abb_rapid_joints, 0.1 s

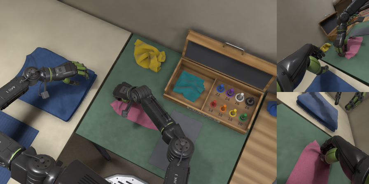R joints 70 -7 -93 51 93 -44 -33, 488 188 855, 1 0 -100, 11 99 0, 10, tips 15 35 124, 21 64 125, 4 56 125, -12 57 121, -28 55 109. L joints 52 87 -72 98 -25 33 107, 457 364 983, 22 -39 -89, -73 54 -42, 36, tips 15 -21 124, 21 -72 126, 4 -72 125, -12 -73 121, -28 -75 109. Torso joints 472. Base. Camera 84 -174 2371, 29 19 -94, 45 -89 -4
T_ROB_R: MoveAbsJ [69.7,-7.4,-92.9,51.1,93.4,-44.1,-33.2], vmax, fine, tool0;
T_ROB_R: g_MoveTo 10.3;
T_ROB_R: Set_thumb [15.2,35.0,123.8];
T_ROB_R: Set_index [21.1,64.4,125.3];
T_ROB_R: Set_middle [3.7,56.2,125.3];
T_ROB_R: Set_ring [-12.4,56.9,121.4];
T_ROB_R: Set_little [-27.9,55.0,109.1];
T_ROB_L: MoveAbsJ [51.9,87.4,-72.1,97.7,-25.3,32.5,106.7], vmax, fine, tool0;
T_ROB_L: g_MoveTo 36.1;
T_ROB_L: Set_thumb [14.9,-20.9,124.4];
T_ROB_L: Set_index [21.2,-72.1,125.9];
T_ROB_L: Set_middle [3.8,-72.1,125.1];
T_ROB_L: Set_ring [-12.4,-73.1,121.4];
T_ROB_L: Set_little [-27.6,-74.9,109.4];
Set_torso [472.4];
Set_base [0.0,0.0,0.0];

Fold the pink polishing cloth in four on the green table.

T_ROB_R: MoveAbsJ [69.5,-7.2,-93.1,51.1,93.3,-44.2,-33.3], vmax, fine, tool0;
T_ROB_R: g_MoveTo 5.4;
T_ROB_R: Set_thumb [15.2,38.0,124.3];
T_ROB_R: Set_index [21.1,63.7,125.8];
T_ROB_R: Set_middle [3.7,51.2,125.3];
T_ROB_R: Set_ring [-12.4,51.8,121.4];
T_ROB_R: Set_little [-27.9,50.0,109.1];
T_ROB_L: g_MoveTo 36.5;
T_ROB_L: Set_thumb [15.1,-20.7,124.5];
T_ROB_L: Set_middle [3.9,-72.5,125.9];
T_ROB_L: Set_ring [-12.4,-73.1,121.3];
T_ROB_L: Set_little [-27.5,-75.1,109.4];
